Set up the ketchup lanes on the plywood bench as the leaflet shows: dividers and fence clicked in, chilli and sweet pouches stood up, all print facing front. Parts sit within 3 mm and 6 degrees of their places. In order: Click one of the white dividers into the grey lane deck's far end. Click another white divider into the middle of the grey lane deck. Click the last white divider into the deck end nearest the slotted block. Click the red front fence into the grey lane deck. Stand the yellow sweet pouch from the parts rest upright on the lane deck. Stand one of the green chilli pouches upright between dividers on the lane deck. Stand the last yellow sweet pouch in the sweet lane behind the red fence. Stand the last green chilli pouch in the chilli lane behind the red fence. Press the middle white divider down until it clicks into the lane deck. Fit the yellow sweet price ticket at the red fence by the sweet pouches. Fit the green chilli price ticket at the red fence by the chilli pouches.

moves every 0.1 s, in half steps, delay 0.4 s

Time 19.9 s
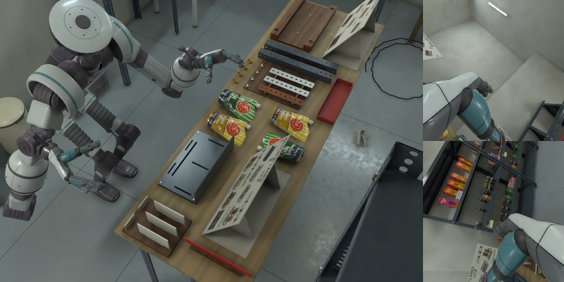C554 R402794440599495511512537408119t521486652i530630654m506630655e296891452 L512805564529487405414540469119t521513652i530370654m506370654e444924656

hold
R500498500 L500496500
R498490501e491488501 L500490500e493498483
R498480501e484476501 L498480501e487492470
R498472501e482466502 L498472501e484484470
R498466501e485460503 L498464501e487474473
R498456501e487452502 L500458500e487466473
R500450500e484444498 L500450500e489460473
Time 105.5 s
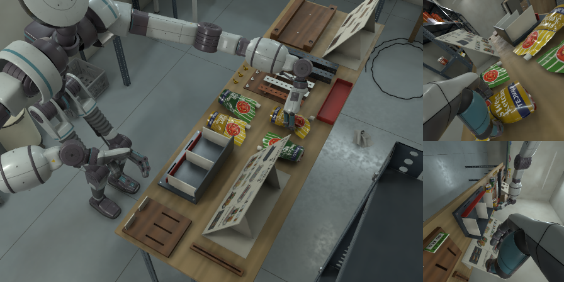C554 R432826447566552447563499577034t521531653i530585654m505585654e274791415 L591871550518598491538501592050t522479654i530408655m506411655e494806617

L476466511482500469500
L476464511481500467500
L476468511480500465500
L478472510480502465500
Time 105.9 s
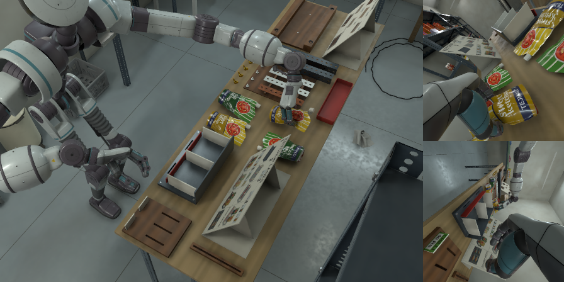C554 R431826447566552447563499577034t521531653i530585654m505585654e274791415 L589863551532593485538502592050t522479654i530408655m506411655e491809636

L478476510481502467500
L481478511481502467500e460514567
L481484511481500467500e460516562
L475498512481500467500e455524558
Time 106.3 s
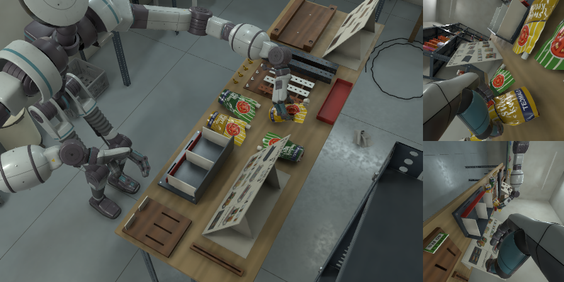C554 R431826448566552447563499577034t521531653i530585654m505585654e274791415 L585857553553581475538504592049t522479654i530409655m506410656e483814656

L466516517483502471500e450532554
L454518524489500476500
L445514529493500483500
L449508527493500488500
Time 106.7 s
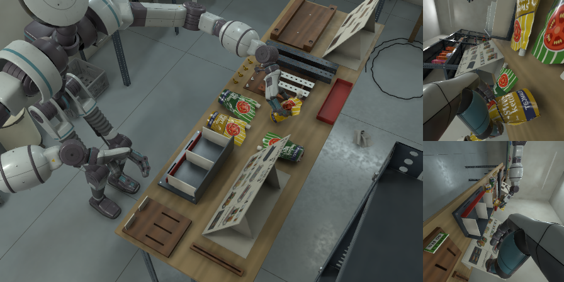C554 R431826448566552447563499577034t521531653i530585654m505585654e274791415 L582852555570562465540506592049t522479654i530409655m506410655e475817669

L459512521495502491500
L470512515496502493500
L475510512499500494500
L476510511500500496500
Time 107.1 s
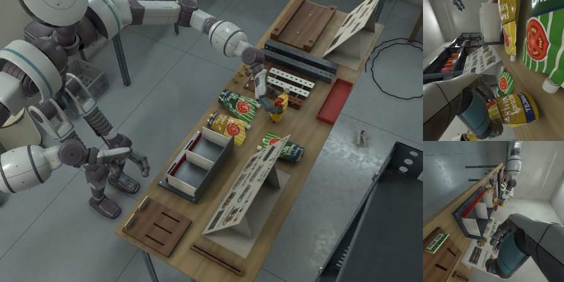C554 R431826448566552447563499577034t521531653i530585654m505585654e274791415 L573853559579548461541506591048t521478654i529409655m506411655e466820681

L476510511498500497500e485498518
L484510509e489500513
L491508505e494500506
L497508502
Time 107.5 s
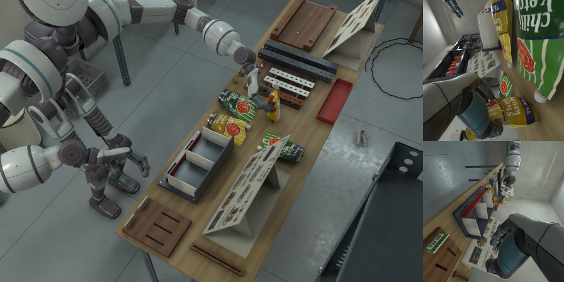C554 R431826448566552447563499577034t521531653i530585654m505585654e274791415 L567854562582542460541507591048t521478654i529409655m506412655e459821688

hold
hold
hold
L513502502500500504500
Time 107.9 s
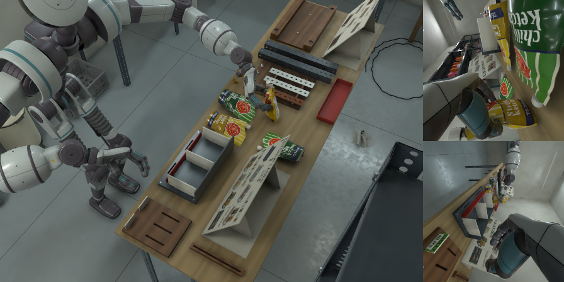C554 R431826448566552447563499577034t521531653i530585654m505585654e274791415 L564854563582540459542507591048t520478654i529409655m506412655e456822691

L524504502501500509500
L530504499500500512500e519502480
L527504498501500509500e518500483
L518504499501500506500e514500488
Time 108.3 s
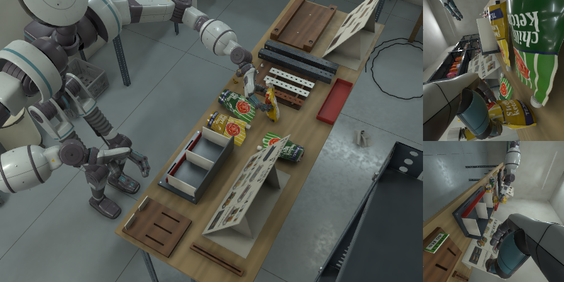C554 R431826448566552446563499577034t521531653i530585654m505585654e274791415 L564855563582540459542507591047t519478654i530409655m506412655e456822691

L510502501500500504500e507500492
Le502500496
hold
hold
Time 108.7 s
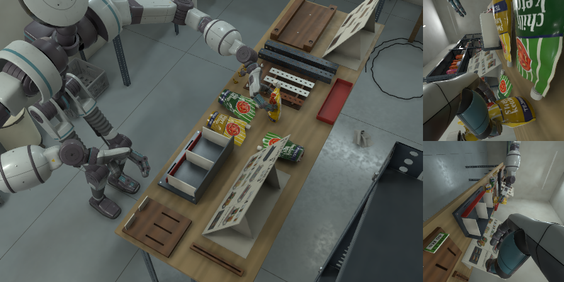C554 R431826447566552446563499577034t521531653i530585654m505585654e274791415 L570855564579545459541510591047t520477654i530409655m506412655e459822688

hold
hold
L502508499t501496499i500502500
L502510499t501505501i500493502m500492501
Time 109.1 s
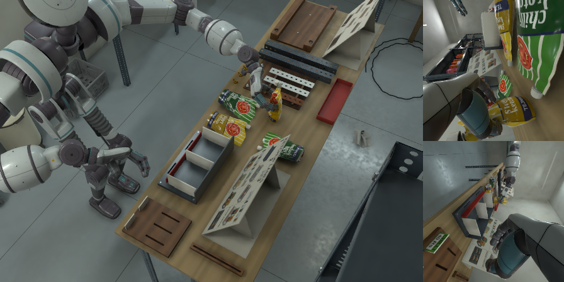C554 R431826448566552446563499577034t521531653i530585654m505585654e274791415 L570855564579546459541511591047t520477654i530409655m506412655e460822687

Lt501523501i500479502m500473502
Lt502534499i500468500m500468502
Lt503530497i500469497m500466498
L500498500i500482497m500480497
Lt500506498m500491497
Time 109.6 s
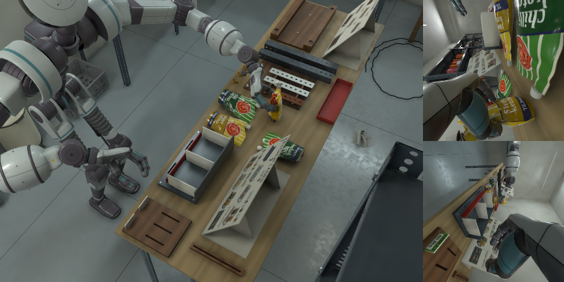C554 R431826448566552446563499577034t521531653i530585654m505585654e274791415 L570855564579546459541511591056t519481654i529404656m506407656e460823686

hold
hold
hold
hold
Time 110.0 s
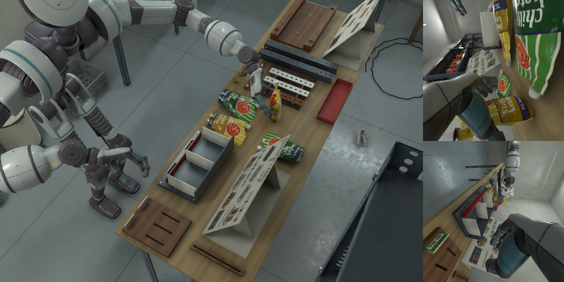C554 R431826448566552446563499577034t521531653i530585654m505585654e274791415 L570856564579546459541511591119t522514652i530371654m506370655e460823686

hold
hold
hold
hold
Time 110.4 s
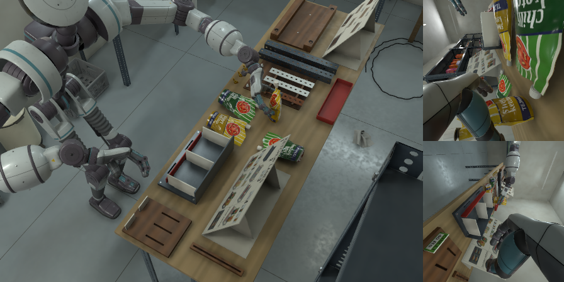C554 R431826448566552446563499577034t521531653i530585654m505585654e274791415 L570856564579546459541511591119t521514651i530370653m506370654e460823686

hold
hold
hold
hold
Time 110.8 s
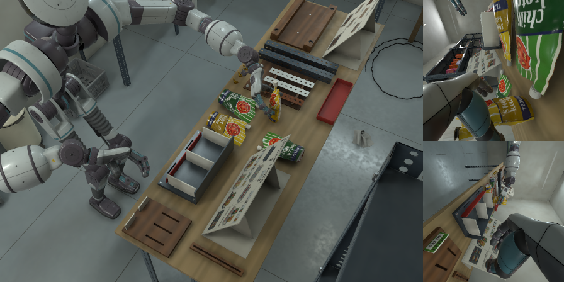C554 R431826448566552446563499577034t521531653i530585654m505585654e274791415 L570856564579546459541511591119t521514651i530370653m506370654e460823686

hold
hold
hold
hold
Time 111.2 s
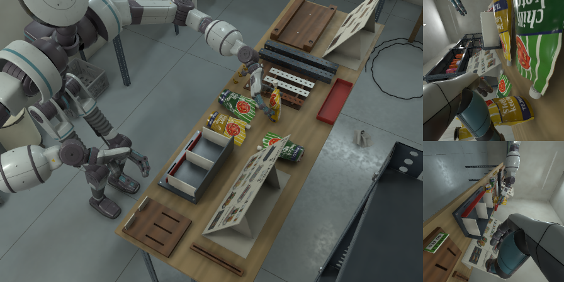C554 R431826448566552446563499577034t521531653i530585654m505585654e274791415 L570856564579546459541511591119t521514651i530370653m506370654e460823687

hold
L500500500501498502500
L500498500502494503500
L501496497503490505500
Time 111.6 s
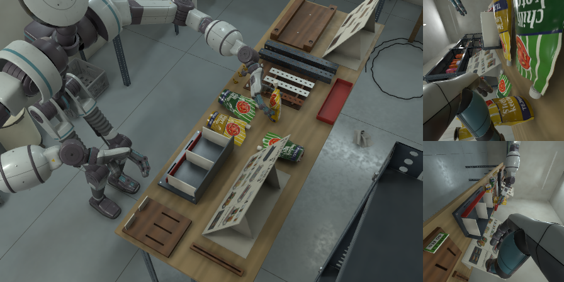C554 R431826448566552446563499577034t521531653i530585654m505585654e274791415 L570856564579546459541511591119t521514651i530370653m506370654e460823687

L500498496502486508500
L498498497503482510500
L498498497503480510500
L498496497504478511500e513476499
L497498495504478511500
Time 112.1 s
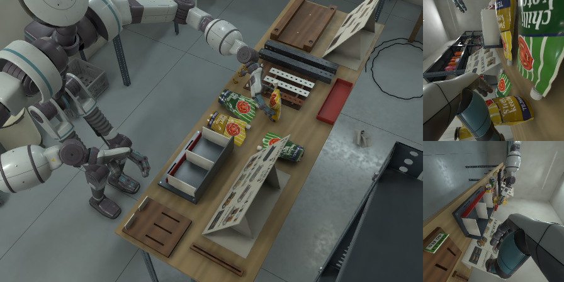C554 R431826448566552446563499577034t521531653i530585654m505585654e274791415 L571856564579548463537510592119t521514651i530370653m506370654e461820687

L499498494505476513500
L501496495503474514500
L501496495503472514500
L501498495504472511500
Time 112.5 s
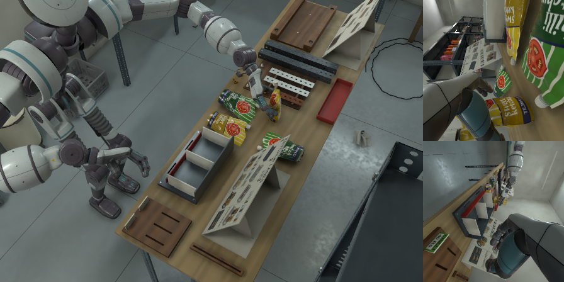C554 R431826448566552446563499577034t521531653i530585654m505585654e274791415 L570856563580555475523510597119t521514651i530370653m506370654e464812688

L501496495506476510500
L498498497505480509500
L496498498502484508500
L496500498501488506500
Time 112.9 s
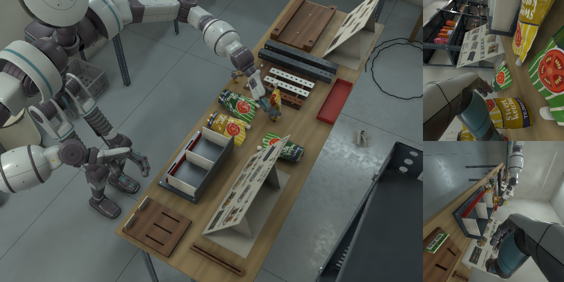C554 R431826448566552446563499577034t521531653i530585654m505585654e274791415 L570855563577563490505509599119t521514651i530370653m506370654e465818685

L497500499502492503500
L497500499
L497500499
hold
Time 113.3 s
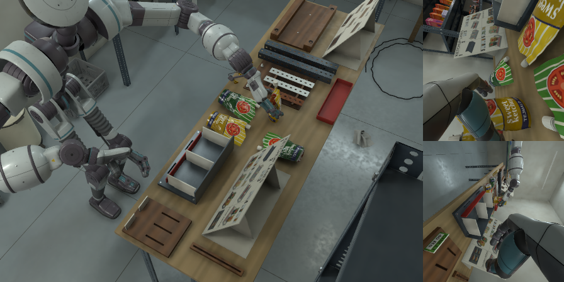C554 R431826447566552446563499577034t521531653i530585654m505585654e274791415 L570855563573568503490506599119t521514651i530370653m506370654e465823680

hold
hold
hold
hold
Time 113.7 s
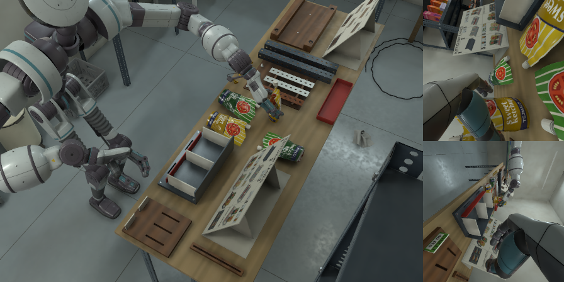C554 R431826448566552446563499577034t521531653i530585654m505585654e274791415 L569855563572569507486505599119t521514651i530370653m506370654e466824678

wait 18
L498496501500498500500t500492502i500505501m500502500
L497494502500496500500t500489502i500509501m500505500
L497494502500496500500t500486501i500511501m500509500
Lt500488500i500510500m500510500
Lt500489500i500510500m500511500
Lt500489500i500510500m500511500
Lt500489500i500511500m500511500
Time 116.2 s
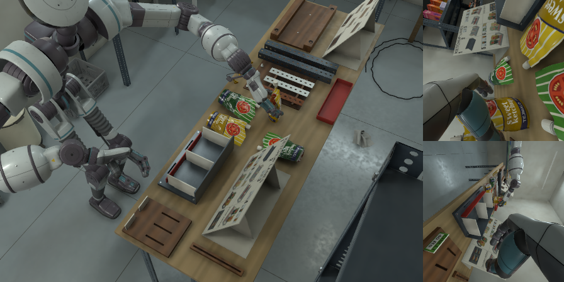C554 R431826448566552446563499577034t521531653i530585654m505585654e274791415 L569855563572569507485505599119t522511652i530374654m506371654e466824678

Lt500488500i500511500m500511500
Lt500488500i500511500m500511500
Lt500489500i500512500m500512500
Lt500502500i500510500m500512500
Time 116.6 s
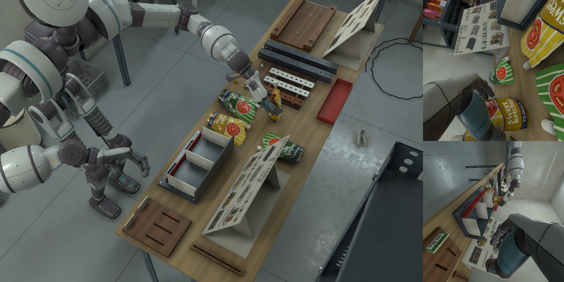C554 R431826448566552446563499577034t521531653i530585654m505585654e274791415 L569854563572569508484505599090t522495653i530387654m506383654e466824678

Li500505500m500512500
Lt499503500i500505500m500505500
Lt499493500m500501500
Lt500478498i500512498m500505498
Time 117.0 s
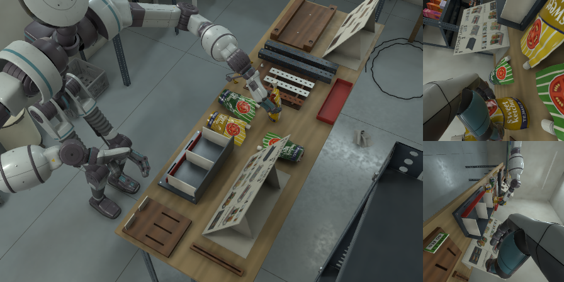C554 R431826448566552446563499577034t521531653i530585654m505585654e274791415 L569854563572569508484505599065t522484653i530401655m506397654e466824678

Lt501464495i500520496m501510497
Lt502462492i500524494m501514496
Lt501467492i500523494m500514497
Lt500476494i500519495m500512498
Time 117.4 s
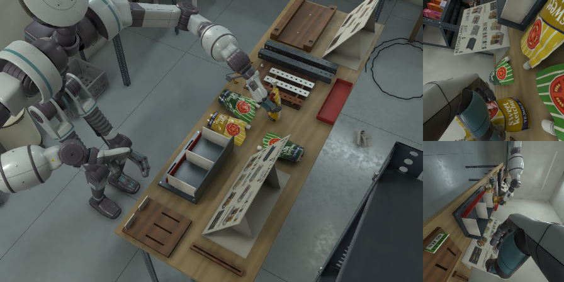C554 R431826448566552446563499577034t521531653i530585654m505585654e274791415 L569854563572569508484505599066t522491653i530406655m506402655e466824678

Lt499486497i499513497m500508500
Lt498493499i499508499m500505501
Lt498496500i500506500m500504501
Lt498497500i500506500
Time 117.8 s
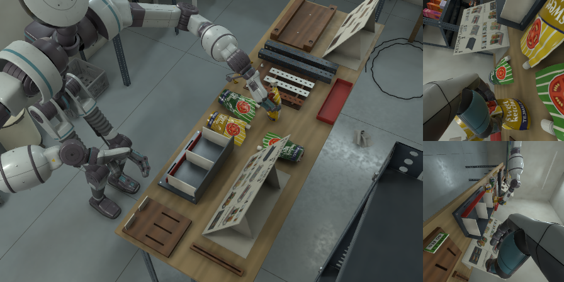C554 R431826448566552446563499577034t521531653i530585654m505585654e274791415 L569855563572569508484505599033t525467651i530417653m506412652e465825678

Lt498495499i500506499
Lt498494499i500506499m500504499
Lt498493499i500505499
Lt498493499
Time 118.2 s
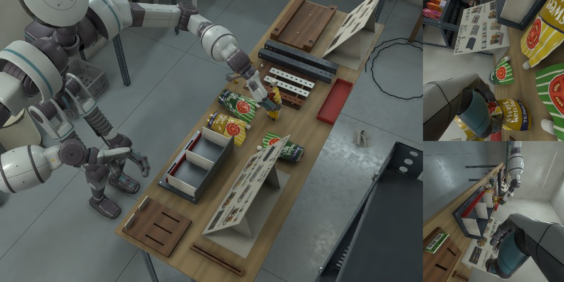C554 R431826448566552446563499577034t521531653i530585654m505585654e274791415 L569854563572569508484505599035t524470653i529417654m506414654e466825678

hold
Lt499492499i500504499m500503499
Lt499492499
hold
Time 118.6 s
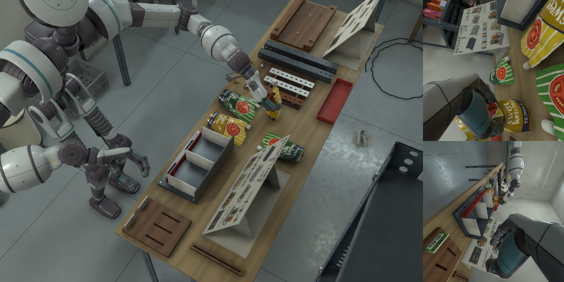C554 R431826448566552446563499577034t521531653i530585654m505585654e274791415 L569854563572569508484505599043t523478654i530417655m506414655e466824678

hold
L500484500501500502500
L497466499t499492499
L489444488502502499500
L474432475502504499500
L456418463500508500500
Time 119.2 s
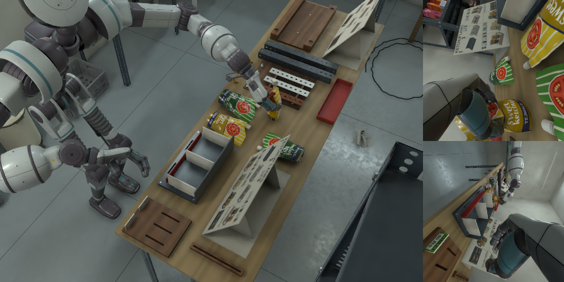C554 R431826448566552446563499577034t521531653i530585654m505585654e274791415 L569854563572569508484505599046t523480654i530416655m506413655e466824678

L441418458501512502500
L423430459501514502500
L409446462501516502500
L399462468499518503500
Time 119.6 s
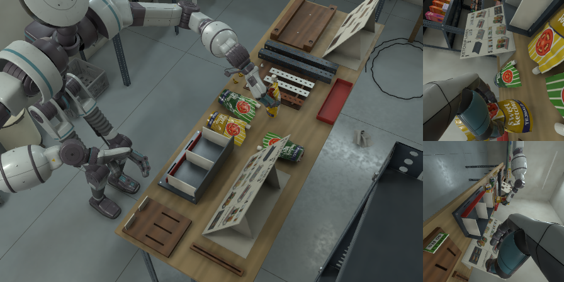C554 R431826448566552446563499577034t521531653i530585654m505585654e274791415 L566843560572569507486504599047t523481654i530415655m506413655e468822678

L395468470498520501500
L393472474499520503500
L394472471501520502500
L395474466501520502500
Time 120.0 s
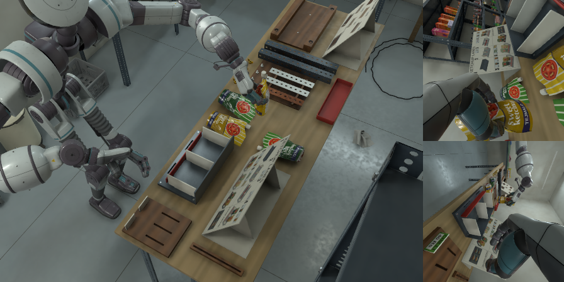C554 R431826447566552446563499577034t521531653i530585654m505585654e274791415 L549830551572570500496504600047t523481654i530416655m506413655e470818678

L399478457499520503500
L407482443499518503500
L417486428501516502500e528524440
L431494413501514502500e534534418
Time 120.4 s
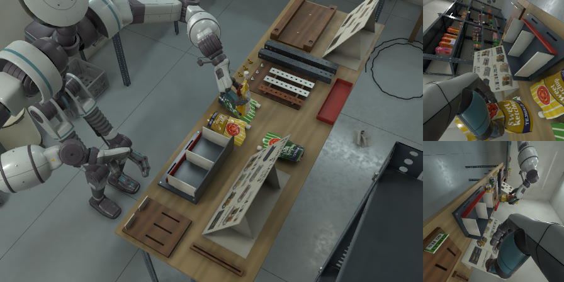C554 R431826448566552446563499577034t521531653i530585654m505585654e274791415 L531825546571570491508504600047t523481654i530415655m506413655e468815681

L443498404500512500500e535540404
L447502399499512503500e533542396
L449500400498512501500
L449498400500510500500
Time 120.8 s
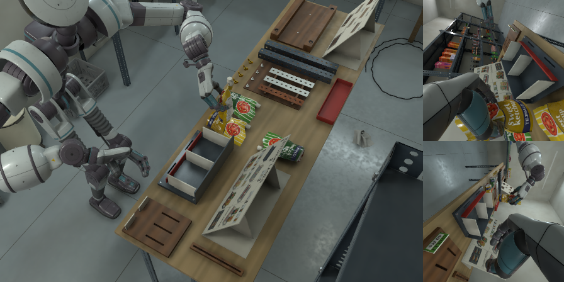C554 R431826448566552446563499577034t521531653i530585654m505585654e274791415 L511822534569570482521504598047t523482654i530415655m506413655e471818675

L448500401500510500500
L449500400500512500500
L449502400500512500500
L450502402500510500500
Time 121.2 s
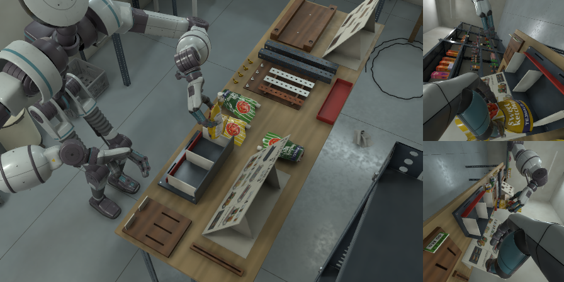C554 R431826447566552446564499577034t521531653i530585654m505585654e274791415 L499822511566571476529505595047t523482654i530415655m506413655e478826654

L451500406498510501500
L460500426498508501500
L470498448499506498500
L484498472499504498500
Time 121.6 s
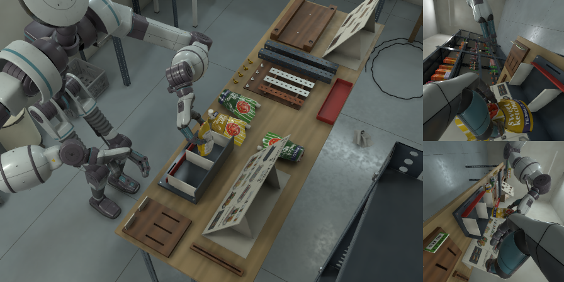C554 R431826448566552446564499577034t521531653i530585654m505585654e274791415 L489823490564571472536504593047t523482654i530415655m506413655e482832631

L493498488
hold
hold
hold
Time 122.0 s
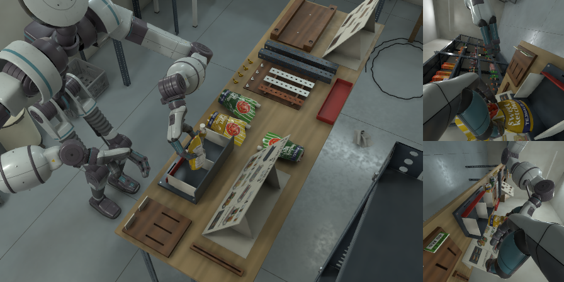C554 R431826447566552446563499577034t521531653i530585654m505585654e274791415 L482824476563571469541504591047t523482654i530415655m506413655e482834615

hold
L503510489500506500500
L507528480500510500500
L508554477500510500500
L506572483500508500500
